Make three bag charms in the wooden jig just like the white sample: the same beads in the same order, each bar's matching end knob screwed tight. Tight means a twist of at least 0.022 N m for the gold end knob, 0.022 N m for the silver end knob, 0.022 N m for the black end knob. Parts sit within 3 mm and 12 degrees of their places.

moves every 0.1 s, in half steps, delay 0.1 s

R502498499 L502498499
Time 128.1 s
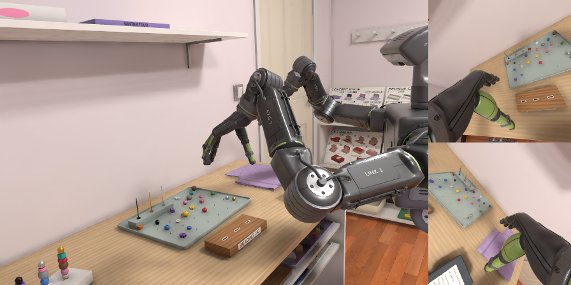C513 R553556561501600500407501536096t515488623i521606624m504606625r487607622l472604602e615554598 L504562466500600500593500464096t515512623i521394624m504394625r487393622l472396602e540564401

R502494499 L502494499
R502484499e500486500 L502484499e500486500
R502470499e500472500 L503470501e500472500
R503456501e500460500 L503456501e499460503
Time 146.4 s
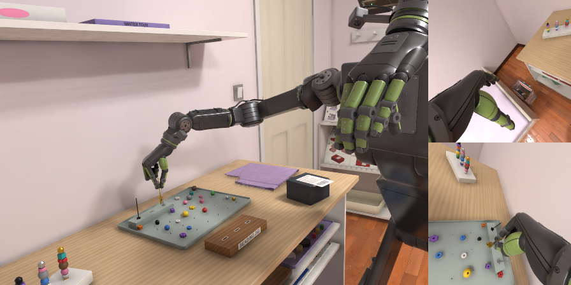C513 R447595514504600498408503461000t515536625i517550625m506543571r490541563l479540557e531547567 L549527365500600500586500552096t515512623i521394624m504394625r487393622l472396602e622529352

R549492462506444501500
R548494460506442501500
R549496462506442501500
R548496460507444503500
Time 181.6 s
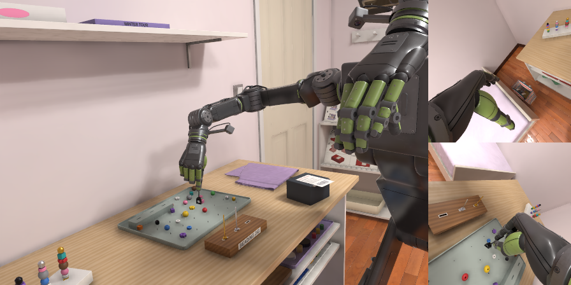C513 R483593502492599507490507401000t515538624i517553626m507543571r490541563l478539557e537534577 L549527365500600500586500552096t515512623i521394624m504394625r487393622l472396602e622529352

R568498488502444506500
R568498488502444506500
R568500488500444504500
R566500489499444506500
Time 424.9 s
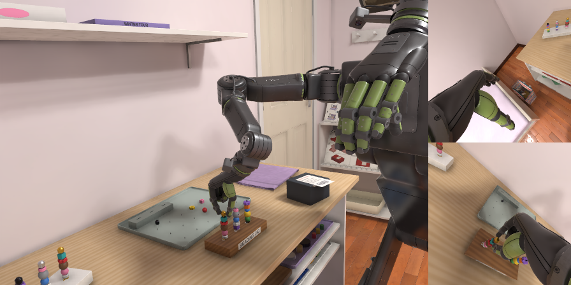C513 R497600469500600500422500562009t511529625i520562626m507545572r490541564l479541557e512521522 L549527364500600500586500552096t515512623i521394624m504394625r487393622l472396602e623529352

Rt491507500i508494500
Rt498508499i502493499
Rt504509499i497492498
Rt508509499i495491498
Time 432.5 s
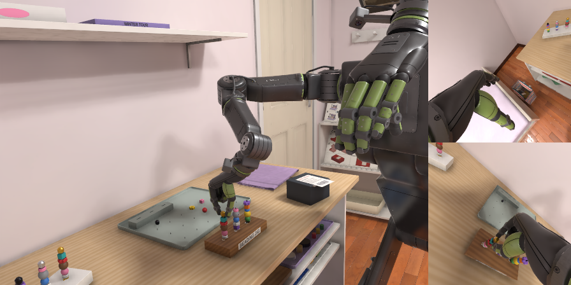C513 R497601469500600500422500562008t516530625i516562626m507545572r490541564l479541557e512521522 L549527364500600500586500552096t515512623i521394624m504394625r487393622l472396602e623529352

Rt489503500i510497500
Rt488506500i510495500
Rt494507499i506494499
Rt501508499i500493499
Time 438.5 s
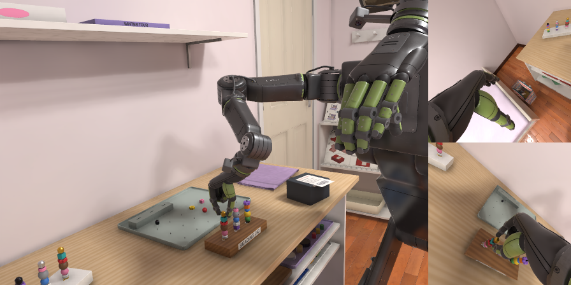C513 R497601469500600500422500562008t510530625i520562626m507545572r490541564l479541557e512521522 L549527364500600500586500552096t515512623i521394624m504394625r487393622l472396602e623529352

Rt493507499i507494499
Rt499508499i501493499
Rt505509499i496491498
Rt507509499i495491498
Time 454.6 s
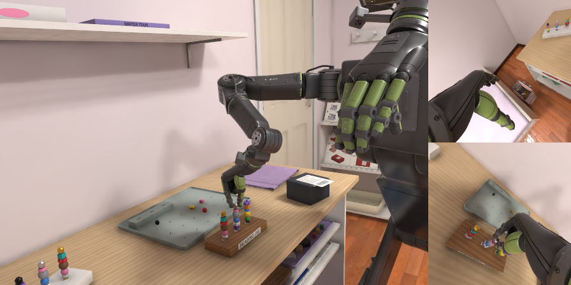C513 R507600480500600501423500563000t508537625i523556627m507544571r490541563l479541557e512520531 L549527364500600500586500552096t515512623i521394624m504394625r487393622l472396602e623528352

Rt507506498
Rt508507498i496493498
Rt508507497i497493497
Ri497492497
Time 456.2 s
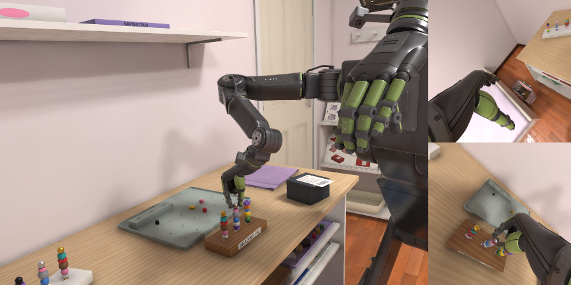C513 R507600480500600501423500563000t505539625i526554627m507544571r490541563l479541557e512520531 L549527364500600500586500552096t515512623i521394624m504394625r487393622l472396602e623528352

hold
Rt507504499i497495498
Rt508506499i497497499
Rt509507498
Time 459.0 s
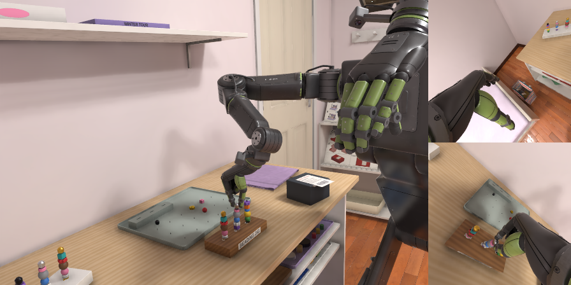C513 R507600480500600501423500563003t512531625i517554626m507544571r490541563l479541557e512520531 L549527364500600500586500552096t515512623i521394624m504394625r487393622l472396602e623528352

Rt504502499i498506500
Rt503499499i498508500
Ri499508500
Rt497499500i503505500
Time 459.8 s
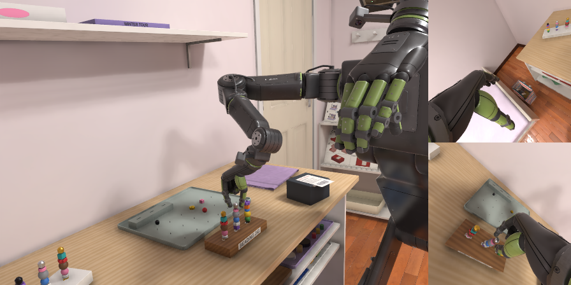C513 R507600480500600501423500563004t504533625i526559627m507544571r490541563l479541557e512520531 L549527364500600500586500552096t515512623i521394624m504394625r487393622l472396602e623528352

Rt503509500i498492499
Rt508509499i495490498
Rt508506499i496493498
Rt508504499i497494498
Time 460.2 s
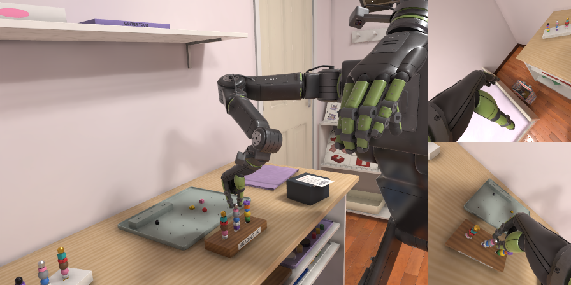C513 R507600480500600501423500563000t506539625i524554627m507544571r490541563l479541557e512520531 L549527364500600500586500552096t515512623i521394624m504394625r487393622l472396602e623528352

Ri497495498
Rt508506498i497496498
Rt509507498i497497498
Rt510508498i497496498
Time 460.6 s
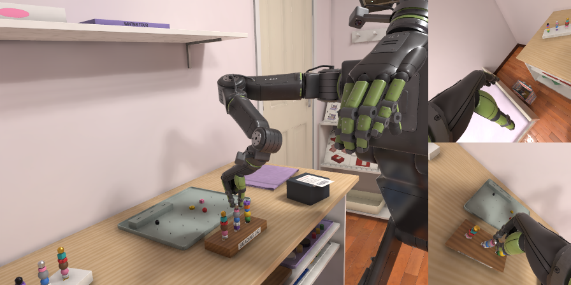C513 R507600480500600501423500563000t507534625i521553626m507544571r490541563l479541557e512520531 L549527364500600500586500552096t515512623i521394624m504394625r487393622l472396602e623528352

Ri497496498
Rt509510497i497496498
Rt508512497
Rt505503499i498505501
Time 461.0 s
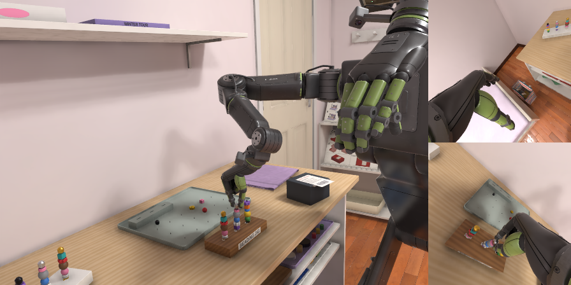C513 R507600480500600501423500563003t513531626i517554626m507544571r490541563l479541557e512520531 L549527364500600500586500552096t515512623i521394624m504394625r487393622l472396602e623528352

Rt503500499i499507500
Rt502498499i499508500
Rt499498500i501506500
Rt493500500i505503499
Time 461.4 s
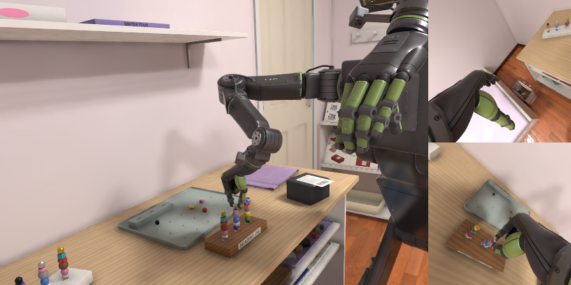C513 R507600480500600501423500563007t516530625i516561627m507544571r490541563l479541557e512520531 L549527364500600500586500552096t515512623i521394624m504394625r487393622l472396602e623528352

Rt489503500i510499500
Rt488506500i510495500
Rt494507500i506494500
Rt501508499i500493499
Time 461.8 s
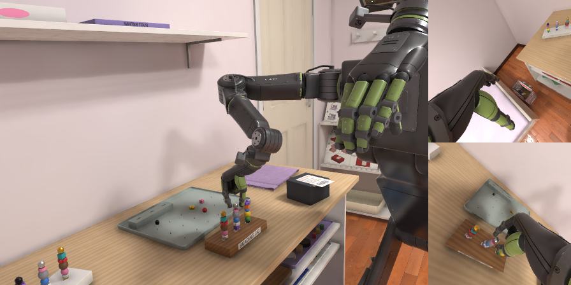C513 R507600480500600501423500563002t503534625i527558627m507544571r490541563l479541557e512520531 L549527364500600500586500552096t515512623i521394624m504394625r487393622l472396602e623528352

Rt506509499i496491498
Rt507509499i495491498
Rt507504500i496494499
Rt507504499
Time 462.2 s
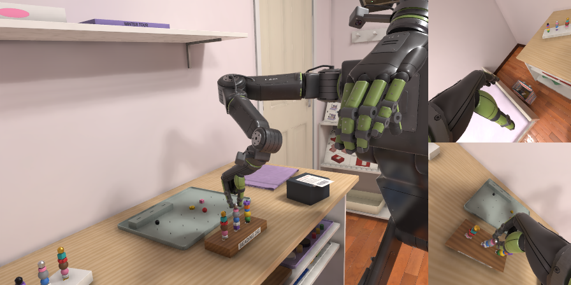C513 R507600480500600501423500563000t506539625i524554627m507544571r490541563l479541557e512520531 L549527364500600500586500552096t515512623i521394624m504394625r487393622l472396602e623528352

Rt508504499i497495498
Rt509506498i497495498
Rt509507498i496496498
Rt509508497
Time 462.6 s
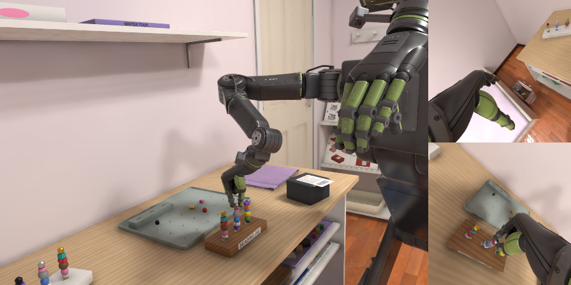C513 R507600480500600501423500563000t508534625i520554626m507544571r490541563l479541557e512520531 L549527364500600500586500552096t515512623i521394624m504394625r487393622l472396602e623528352

Rt510510497i497496498
R503500501
hold
Rt503501499i498506500
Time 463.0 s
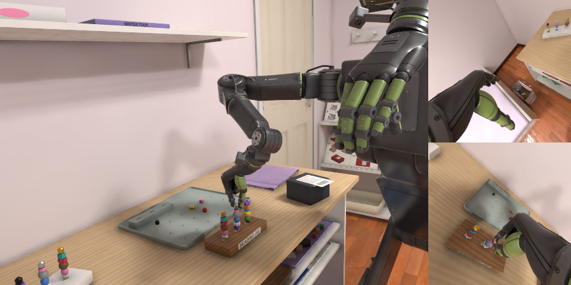C513 R507600480500600501423500563003t514531626i517554626m507544571r490541563l479541557e512520531 L549527364500600500586500552096t515512623i521394624m504394625r487393622l472396602e623528352

Rt502499499i498509500
Rt501498499i499508500
R501498502t496499500i504504500
Rt491502500i509500500
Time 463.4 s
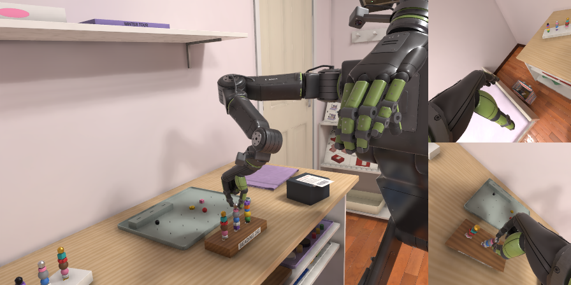C513 R507600480501600501423500563008t515530625i516562627m507544571r490541563l479541557e512520531 L549527364500600500586500552096t515512623i521394624m504394625r487393622l472396602e623528352

Rt488505500i511496500
Rt492507500i508494500
Rt498507500i502493499
Rt504508499i497491498
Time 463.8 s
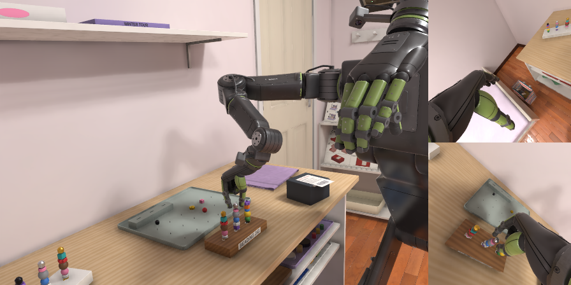C513 R507600480500600501423500563000t504536625i527556627m507544571r490541563l479541557e512520531 L549527364500600500586500552096t515512623i521394624m504394625r487393622l472396602e623528352

Rt507509499i495491498
Rt508505500i496494499
hold
Ri497495498
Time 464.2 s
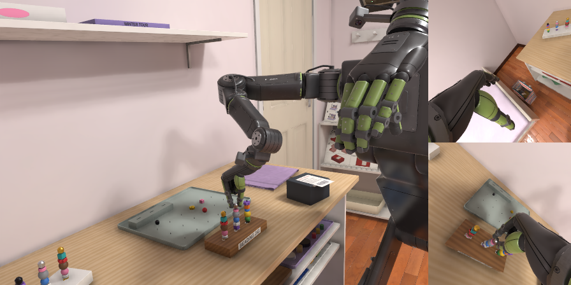C513 R507600480500600501423500563000t507537625i524554627m507544571r490541563l479541557e512520531 L549527364500600500586500552096t515512623i521394624m504394625r487393622l472396602e623528352

Rt508506498i497495498
Ri496495498
Rt510507497i496496498
Ri496496498
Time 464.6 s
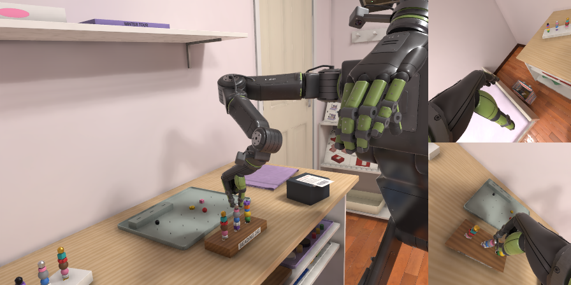C513 R507600480500600501423500563001t509533625i520554626m507544571r490541563l479541557e512520531 L549527364500600500586500552096t515512623i521394624m504394625r487393622l472396602e623528352

Rt509510497
hold
Rt504502499i499505500
Rt502499499i498508500
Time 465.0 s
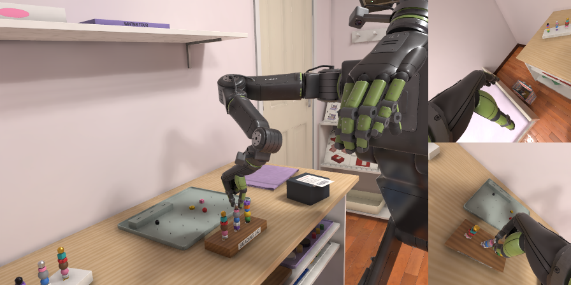C513 R507600480500600501423500563003t514531625i517555626m507544571r490541563l479541557e512520531 L549527364500600500586500552096t515512623i521394624m504394625r487393622l472396602e623528352

Rt502498499i499508500
Rt498499500i502505500
Rt493500500i507502500
Rt488504500i510497500
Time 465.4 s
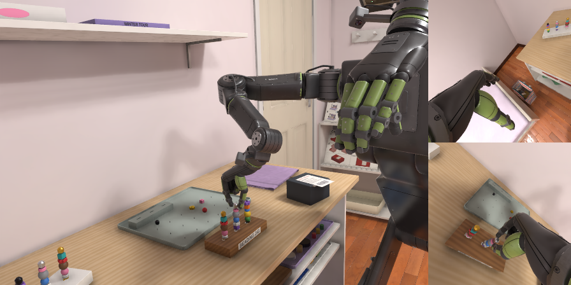C513 R507600480501600501423500563008t513530625i519562627m507544571r490541563l479541557e512520531 L549527364500600500586500552096t515512623i521394624m504394625r487393622l472396602e623528352

Rt489506500i510495500
Rt495507500i505494500
Rt502508500i499492499
Rt507509499i495490498
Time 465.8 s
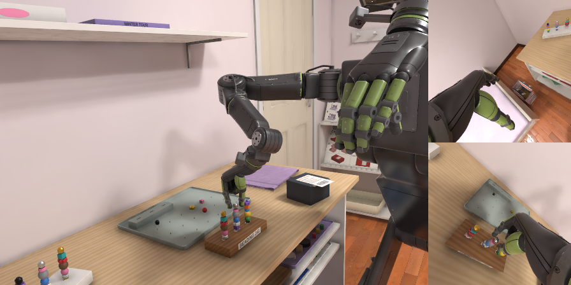C513 R507600480500600501423500563000t504537625i527555627m507544571r490541563l479541557e512520531 L549527364500600500586500552096t515512623i521394624m504394625r487393622l472396602e623528352

Rt508506499i495493498
hold
Rt507504499
Rt508506499i497497499
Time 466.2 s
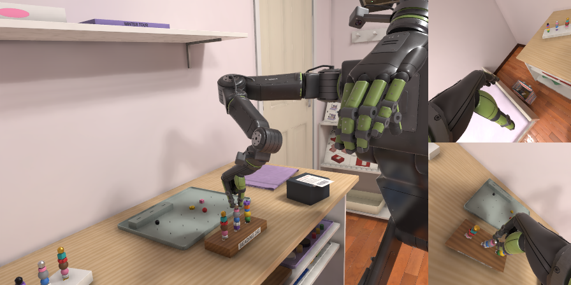C513 R507600480500600501423500563000t506536625i523552626m507544571r490541563l479541557e512520531 L549527364500600500586500552096t515512623i521394624m504394625r487393622l472396602e623528352

Rt509507498i496497498
Rt510507498i496497498
Rt510508498i496496498
Rt510510497
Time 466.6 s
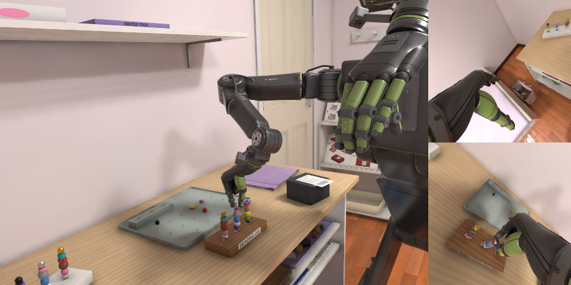C513 R507600480500600501423500563001t509533625i518554626m507544571r490541563l479541557e512520531 L549527364500600500586500552096t515512623i521394624m504394625r487393622l472396602e623528352

hold
Rt505503499i498504500
Rt504501499i499506500
Rt502498499i499508500
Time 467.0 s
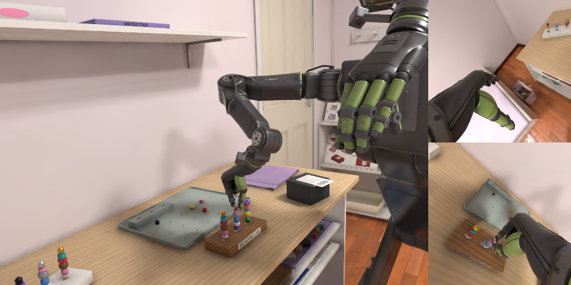C513 R507600480500600501423500563004t515531625i516556627m507544571r490541563l479541557e512520531 L549527364500600500586500552096t515512623i521394624m504394625r487393622l472396602e623528352

Rt500499499i500507500
Rt495500500i505504500
Rt489503500i509500500
Rt488505500i511496500
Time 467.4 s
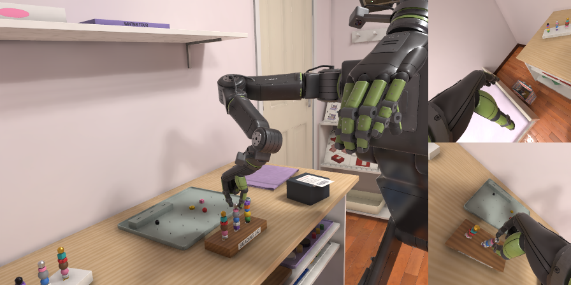C513 R507600480500600501423500563008t511531625i521562627m507544571r490541563l479541557e512520531 L549527364500600500586500552096t515512623i521394624m504394625r487393622l472396602e623528352

Rt492507500i507494500
Rt499507500i501493499
Rt505509499i496491498
Rt508509499i495490498
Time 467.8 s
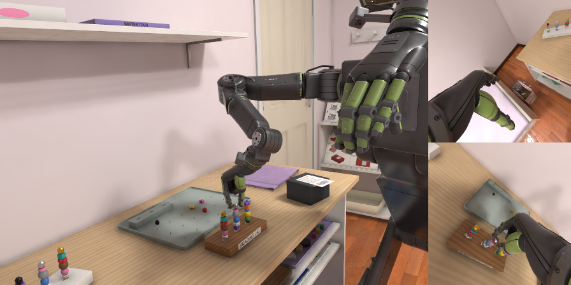C513 R507600480500600501423500563000t505538625i526554626m507544571r490541563l479541557e512520531 L549527364500600500586500552096t515512623i521394624m504394625r487393622l472396602e623528352

Rt508505500i497494499
Ri497495499
Rt508504499i497495498
R501500502t508505498i496495497
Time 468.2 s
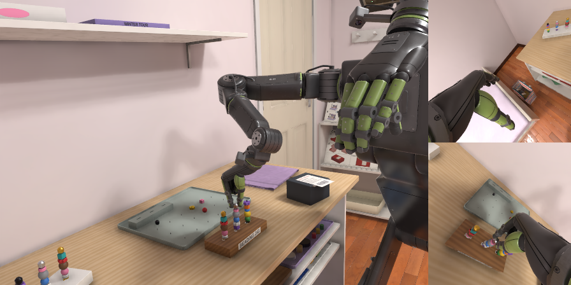C513 R507600480500600501423500563000t507537625i523555627m507544571r490541563l479541557e512520531 L549527364500600500586500552096t515512623i521394624m504394625r487393622l472396602e623528352

Rt508506498i496494498
Rt508507498i495494498
Rt508507498
Rt507508497
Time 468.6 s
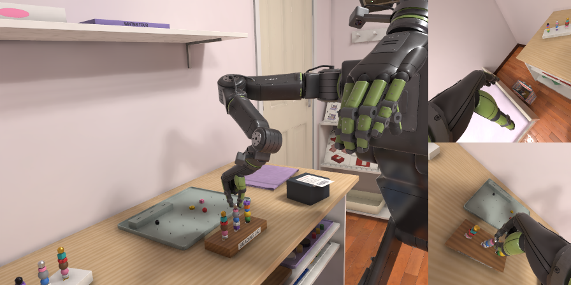C513 R507600480500600501423500563001t512535625i517558627m507544571r490541563l479541557e512520531 L549527364500600500586500552096t515512623i521394624m504394625r487393622l472396602e623528352

hold
Rt502499500i499502500
Rt501496500i499505500
Rt500495500
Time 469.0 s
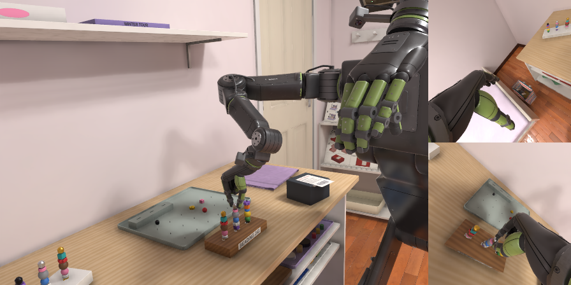C513 R507600480500600501423500563004t516533625i516560627m507544571r490541563l479541557e512520531 L549527364500600500586500552096t515512623i521394624m504394625r487393622l472396602e623528352

Rt496497500i502503500
Rt491500500i507500500
Rt488504500i511496500
Rt490506500i510495500
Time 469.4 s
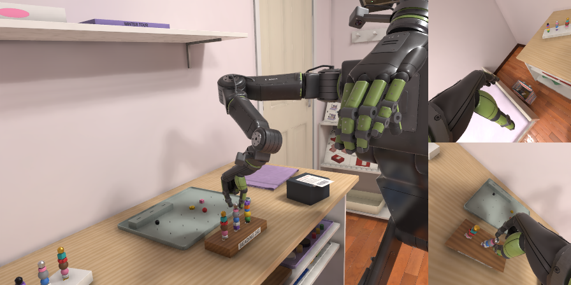C513 R507600480501600501423500563007t508531625i523561627m507544571r490541563l479541557e512521531 L549527364500600500586500552096t515512623i521394624m504394625r487393622l472396602e623528352

Rt497507499i504493499
Rt504509499i498492498
Rt508509499i495490498
Rt508505500i496494499
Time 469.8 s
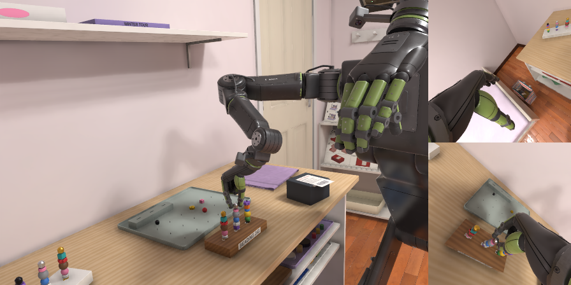C513 R507600480500600501423500563000t506539625i525554626m507544571r490541563l479541557e512520531 L549527364500600500586500552096t515512623i521394624m504394625r487393622l472396602e623528352

Ri496494499
Rt507504499
Rt507505499i496494498
Rt508506498
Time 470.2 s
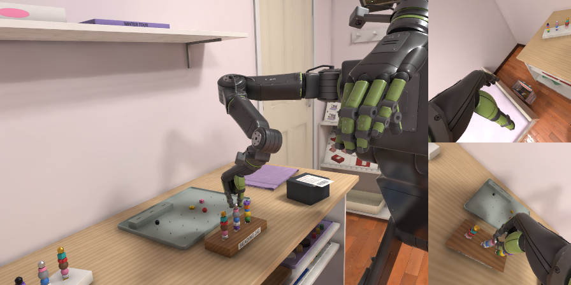C513 R507600480500600501423500563000t508536625i522555627m507544571r490541563l479541557e512520531 L549527364500600500586500552096t515512623i521394624m504394625r487393622l472396602e623528352

Rt508507497i496494497
Rt508507497i496493497
Rt508508497
hold
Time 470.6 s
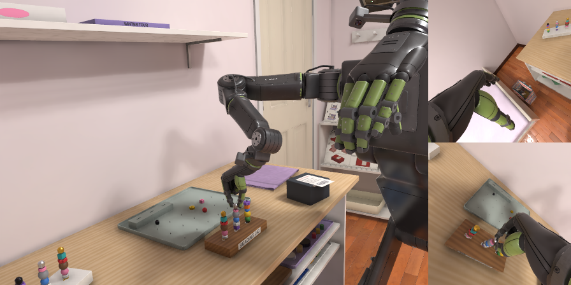C513 R507600480500600501423500563002t513534625i517557627m507544571r490541563l479541557e512521531 L549527364500600500586500552096t515512623i521394624m504394625r487393622l472396602e623528352

Rt503500500i499501500
Rt501497500i499504500
Rt500496500i499505500
Rt498497500i501504500
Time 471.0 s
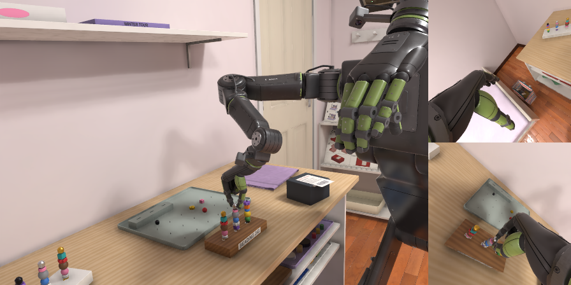C513 R507600480500600501423500563006t516532625i515560627m507544571r490541563l479541557e512521531 L549527364500600500586500552096t515512623i521394624m504394625r487393622l472396602e623528352

Rt493499500i506502500
Rt489503500i510498500
Rt489506500i511495500
Rt494507500i506494500
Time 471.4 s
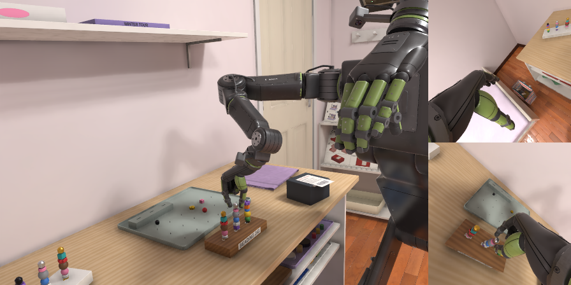C513 R507600480500600501423500563005t505533625i525560627m507544571r490541563l479541557e512520531 L549527364500600500586500552096t515512623i521394624m504394625r487393622l472396602e623528352

Rt501508499i500492499
Rt506509499i495491498
Rt508508499i495491498
Rt507504500i496494499
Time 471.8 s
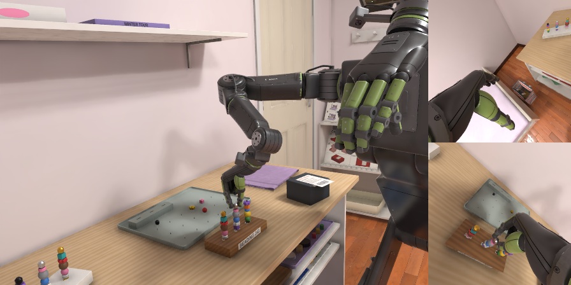C513 R507600480500600501423500563000t506539625i524554627m507544571r490541563l479541557e512520531 L549527364500600500586500552096t515512623i521394624m504394625r487393622l472396602e623528352

Rt507504499
R503500501t507504499i497495498
Rt508506498i497495498
Rt509507498i497496498
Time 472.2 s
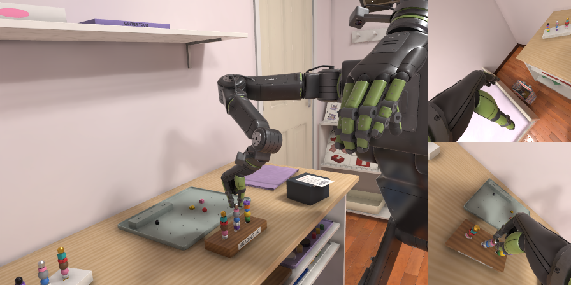C513 R507600480500600501423500563000t507535625i521554626m507544571r490541563l479541557e512520531 L549527364500600500586500552096t515512623i521394624m504394625r487393622l472396602e623528352

Rt509508498i496496498
Rt509509497
Rt509510497
hold
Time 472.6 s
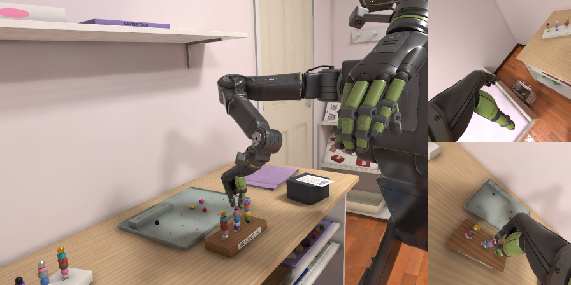C513 R507600480500600501423500563002t512532625i517554626m507544571r490541563l479541557e512521531 L549527364500600500586500552096t515512623i521394624m504394625r487393622l472396602e623528352

Rt504501499i498506500
Rt503498499i498509500
Rt500498499
Rt496499500i504505500
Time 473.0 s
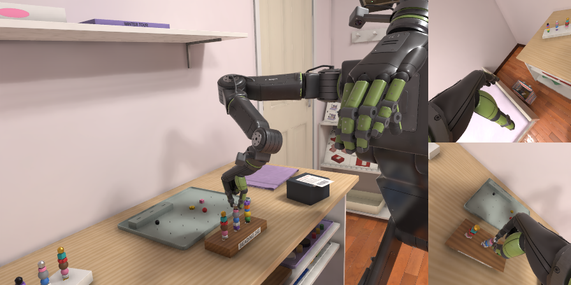C513 R507600480501600501423500563007t516531624i515560627m507544571r490541563l479541557e512521531 L549527364500600500586500552096t515512623i521394624m504394625r487393622l472396602e623528352

Rt490502500i508500500
Rt488505500i511496500
Rt491506500i508494500
Rt498507500i503493499
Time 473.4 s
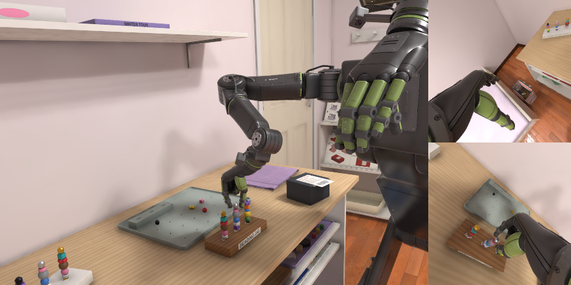C513 R507600480501600501423500563003t504534625i526559627m507544571r490541563l479541557e512521531 L549527364500600500586500552096t515512623i521394624m504394625r487393622l472396602e623528352

Rt504508500i497491499
Rt508509499i495490498
Rt508505500i496494499
Ri497495498
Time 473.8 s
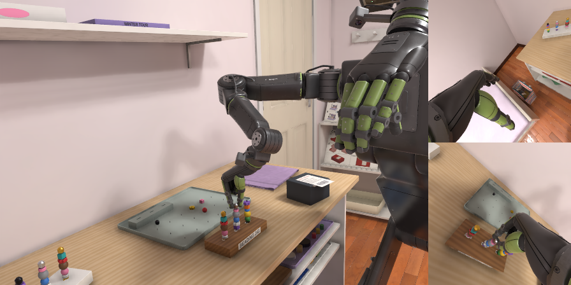C513 R507600480500600501423500563000t506539625i524554627m507544571r490541563l479541557e512521531 L549527364500600500586500552096t515512623i521394624m504394625r487393622l472396602e623528352

Rt508504499i497495498
Ri496495498
Rt509507498i496496498
Rt509508497i496496498
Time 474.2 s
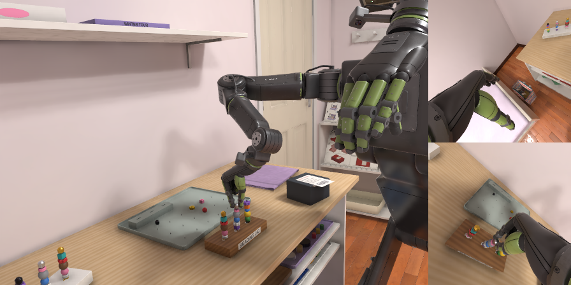C513 R507600480500600501423500563000t508534626i520553626m507544571r490541563l479541557e512521531 L549527364500600500586500552096t515512623i521394624m504394625r487393622l472396602e623528352

Rt509509497i497496498
Rt509511497
hold
Rt504503499i499505500
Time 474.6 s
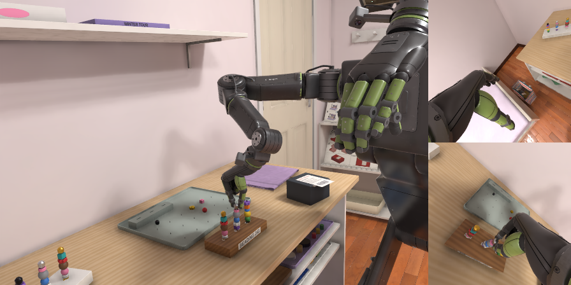C513 R507600480500600501423500563003t514531626i517554626m507544571r490541563l479541557e512521531 L549527364500600500586500552096t515512623i521394624m504394625r487393622l472396602e623528352

Rt502500499i498508501
Rt501498499i498509500
Rt498499499i502507500
Rt493500500i507503499
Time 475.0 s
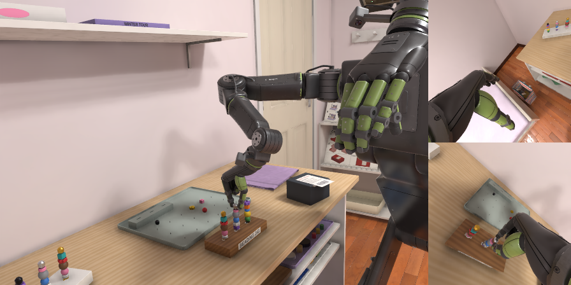C513 R507600480501600501423500563008t515530625i516561627m507544571r490541563l479541557e512521531 L549527364500600500586500552096t515512623i521394624m504394625r487393622l472396602e623528352

Rt488504500i510498500
Rt489506500i510495500
Rt495507500i505494500
Rt502508500i499492499
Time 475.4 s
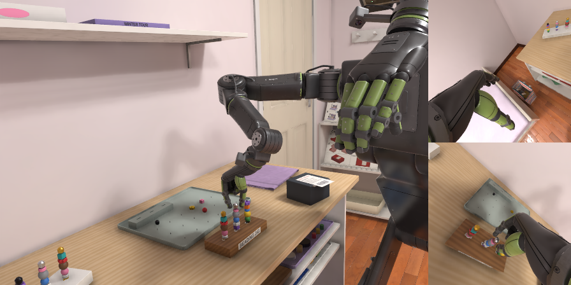C513 R507600480500600501423500563001t503535625i527558627m507544571r490541563l479541557e512521531 L549527364500600500586500552096t515512623i521394624m504394625r487393622l472396602e623528352

Rt507509499i495490498
Rt508506499i495493498
hold
Rt507504499i497495498
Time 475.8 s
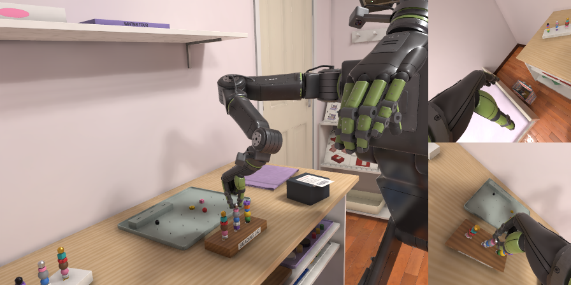C513 R507600480500600501423500563000t506538625i524555627m507544571r490541563l479541557e512521531 L549527364500600500586500552096t515512623i521394624m504394625r487393622l472396602e623528352

Rt507505499i497495498
Rt508506499i497494498
Rt508506498i496494498
Rt508507498i496493498
